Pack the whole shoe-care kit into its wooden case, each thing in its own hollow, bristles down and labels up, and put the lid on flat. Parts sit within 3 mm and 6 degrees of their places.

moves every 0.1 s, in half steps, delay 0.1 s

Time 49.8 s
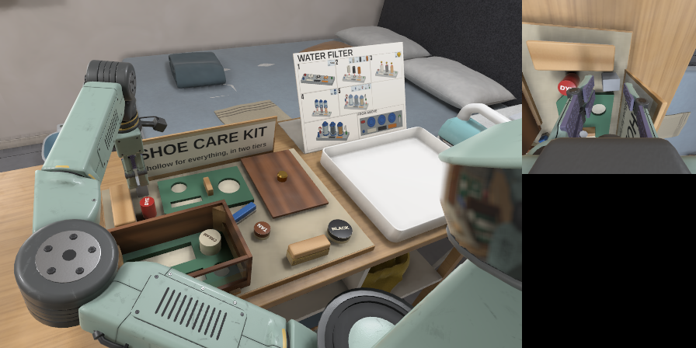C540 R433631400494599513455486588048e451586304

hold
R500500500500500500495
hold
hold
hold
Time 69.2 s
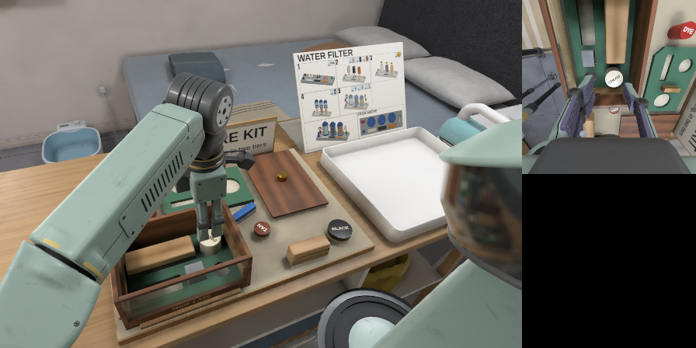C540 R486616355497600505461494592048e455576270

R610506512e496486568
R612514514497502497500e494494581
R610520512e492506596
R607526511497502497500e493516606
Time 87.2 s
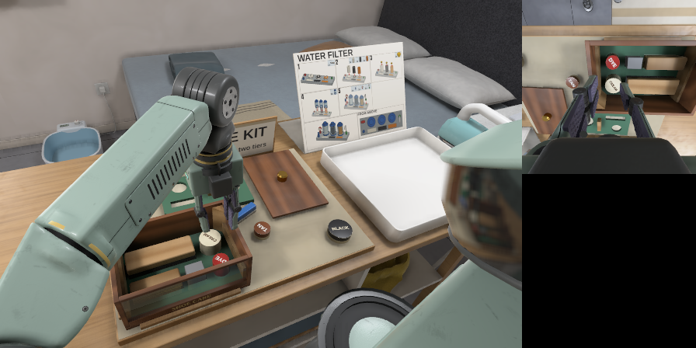C540 R485615358504600501408504461036e454575277

R476512613
R476518611501502504500
R474524612501504504500
R475532609
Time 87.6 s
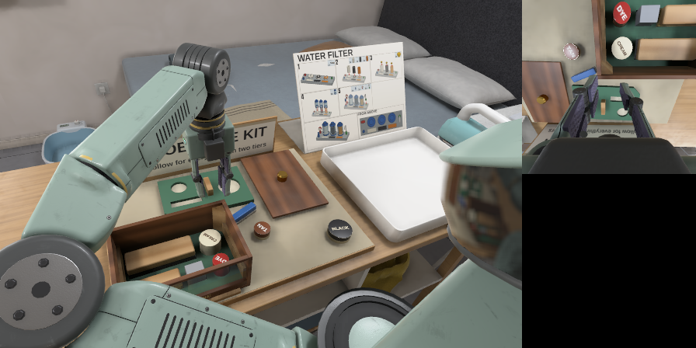C540 R481617378503600500408502461036e454574293

R478540604
R480552589503502503500
R484562569
R489560543
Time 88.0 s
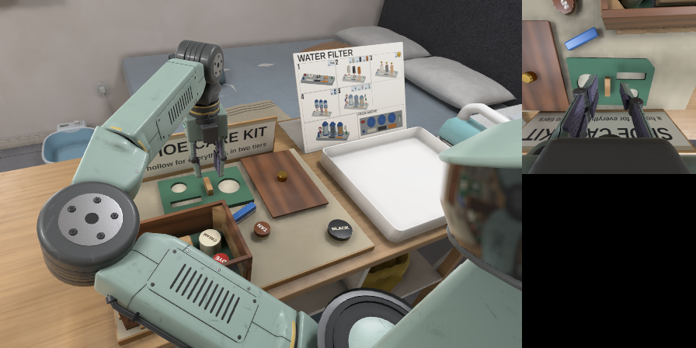C540 R475626401501600499407501463036e456579315

R495546520
R498528507501500502500
R499512502
hold
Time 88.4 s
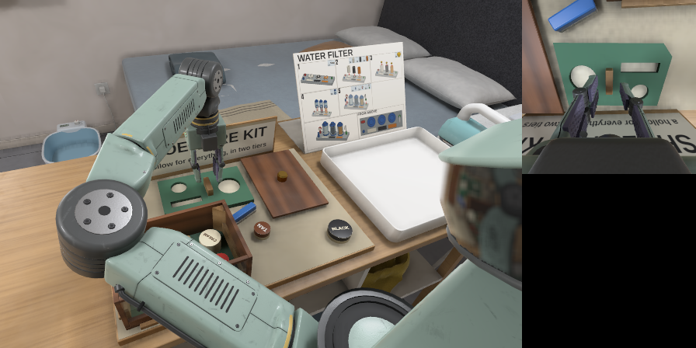C540 R474634405500600499407500463036e456582318

R500502500
hold
hold
R500518500
R500534500
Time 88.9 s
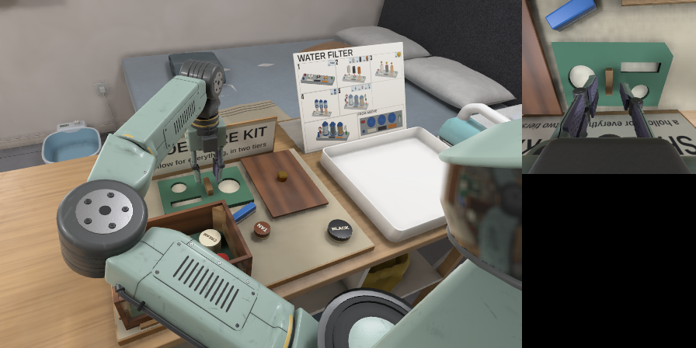C540 R475636405500600500407500463036e456583317

R500538500500502500500
R500532500
R500520500
hold
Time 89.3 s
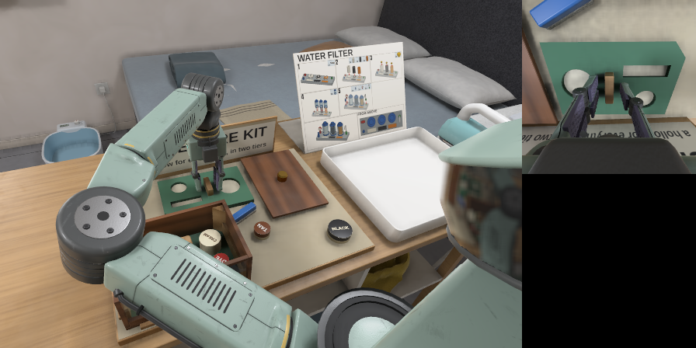C540 R474643405500600500407500464036e455586317

R500500500
hold
R500500500502500501471
hold
R500500500500500500500
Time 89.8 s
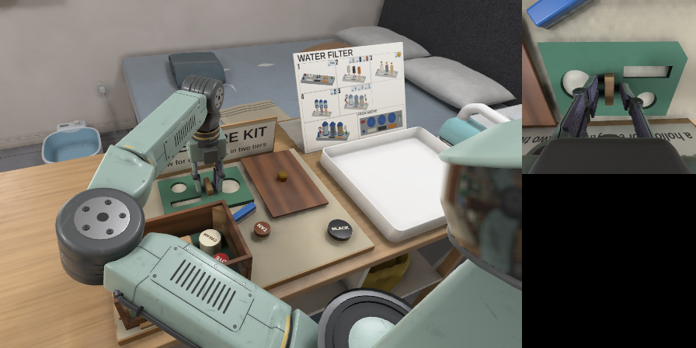C540 R475643405500600500407500464036e455586317

hold
R500500500
hold
hold
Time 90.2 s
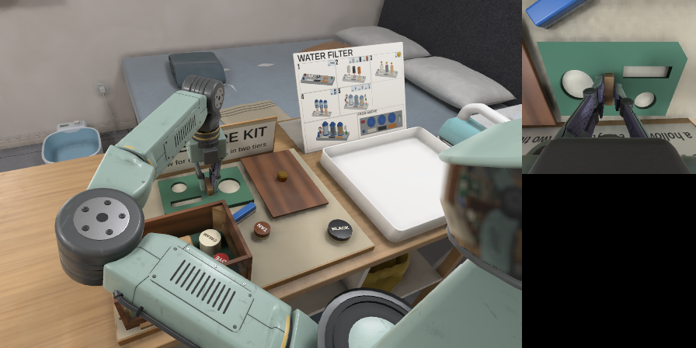C540 R474643405500600500407500464014e455586317

hold
R500496500
R500476500
R500448500
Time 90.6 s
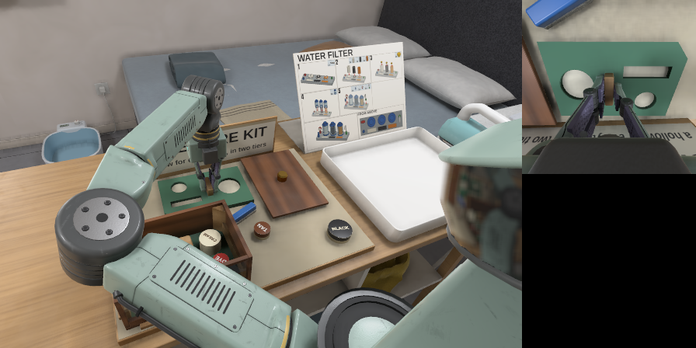C540 R474642405500600500407500464013e455585317

R500418500
R502398499
R501386498
R501388496500504500500
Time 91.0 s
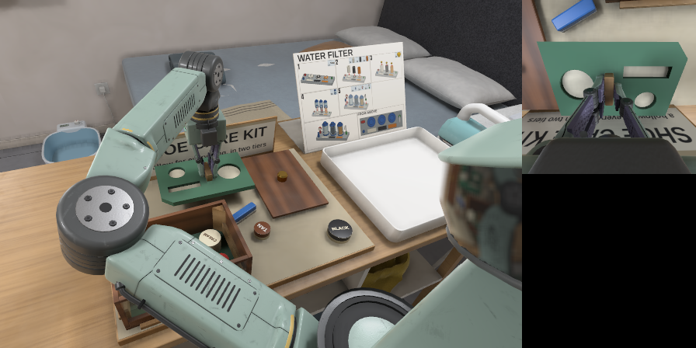C540 R474628405500600501407500464013e457579317

R499404490500516500500
R497426482498530501500
R495448476498536501500
R497464474500538500500
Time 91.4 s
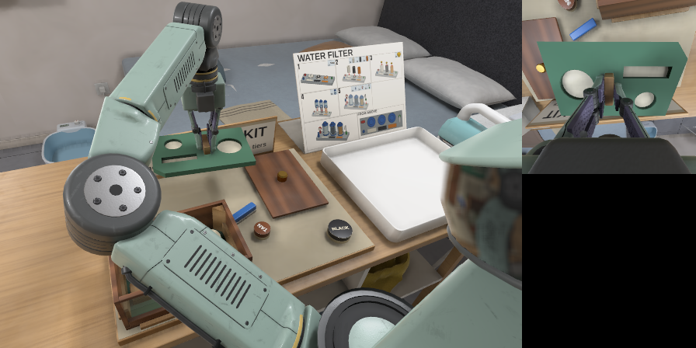C540 R474607403500600500403500475013e461571317

R496478472500538500500
R496484472498538501500
R497488474498538499500
R497492474498540499500
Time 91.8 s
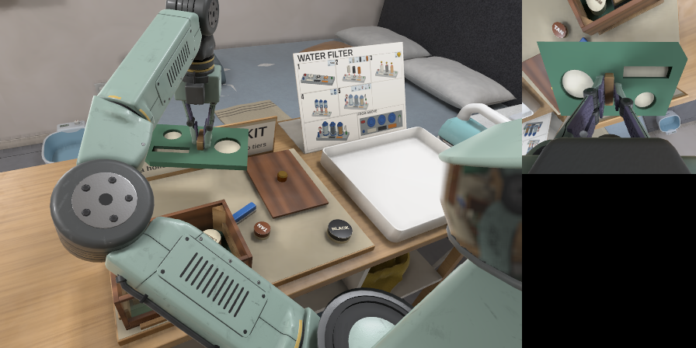C540 R473601397500600500400500507013e460571312

R495494474498538501500
R495494474500538500500
R497496474500538500500
R497498474498538501500
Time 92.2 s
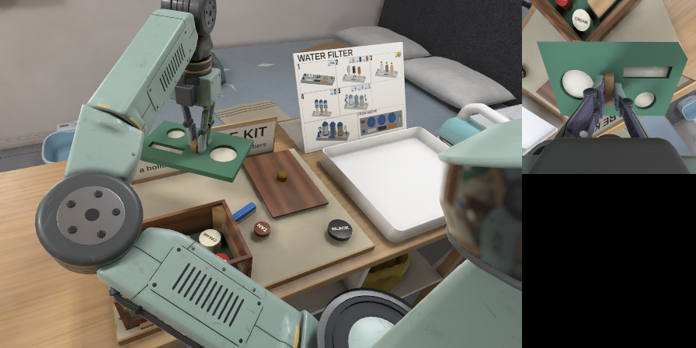C540 R473600392500600499405500531013e458572310

R497500474498538501500
R495500474498538501500
R497500474500538500500
R497500474500538500500e492506479
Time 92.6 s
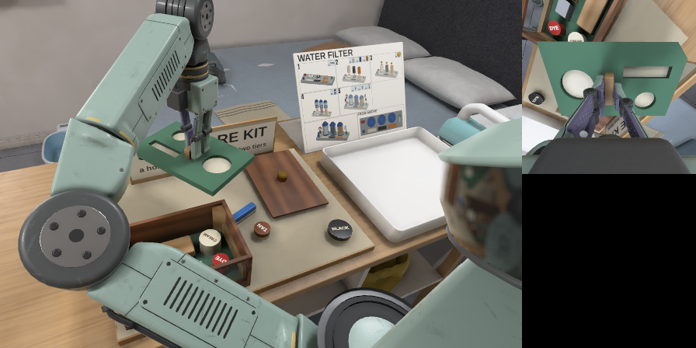C540 R472600386499600499418500557013e456575306

R497502474498538501500e499494473
R497502474498540501500e497498474
R497504474498538501500e492508479
R495504474498538501500e494502473
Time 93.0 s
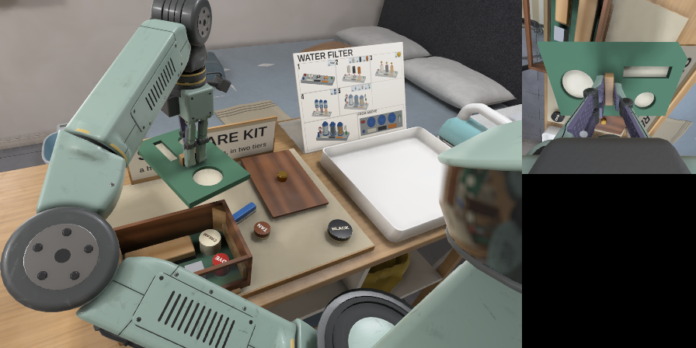C540 R471600380499600499440500580013e454576300

R494504473498538501500e501490466
R497504474500538500500e498498471
R497504474500538500500e493512477
R495506474498538501500e497504474
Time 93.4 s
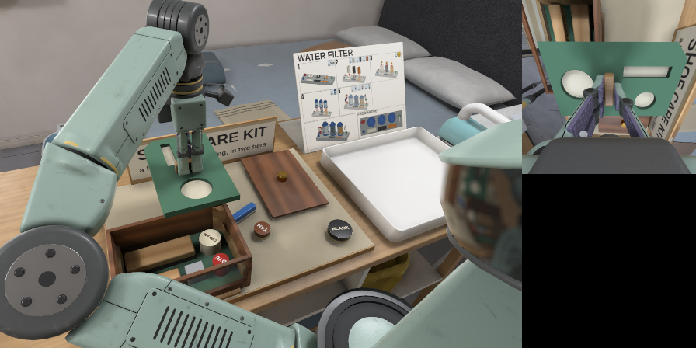C540 R470602374498600499465500594013e453576294

R497506474498540501500e501492468
R497504474498538501500e498500471
R497504474500538500500e498504471
R495506474500538500500e503494466
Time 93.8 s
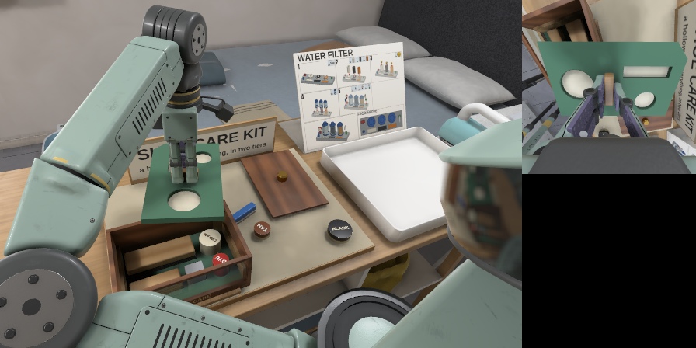C540 R469603369497600499490501599013e453576289

R497506474498538501500e501498468
R497506474498538501500e495512476
R497506474500538500500e495514476
R495506474500538500500e503498466
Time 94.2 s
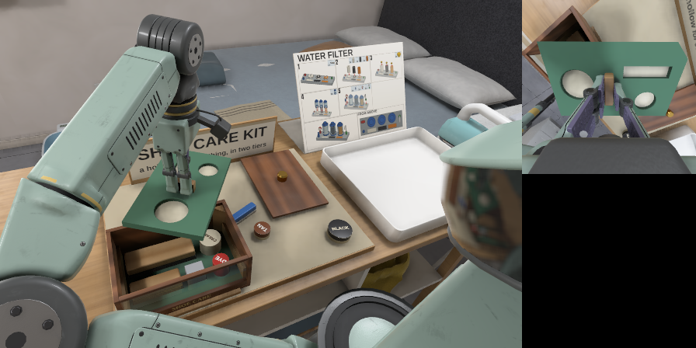C540 R468605363496600499522502598013e453578281

R497506474498538501500e503500468
R497508474498538501500e499510473
R497508474500538500500e503504468
R495508474500538500500e506500463
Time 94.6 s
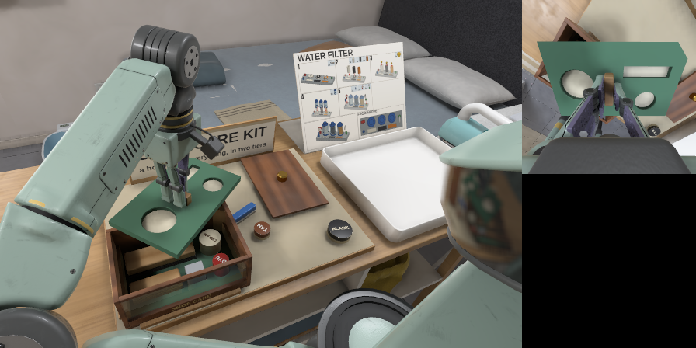C540 R468606358496600500545502589013e453578276

R497508474501538502500e505502465
R497510476501538502500e509498464
R497512474500540500500e505506465
R496512472498540501500e500518471
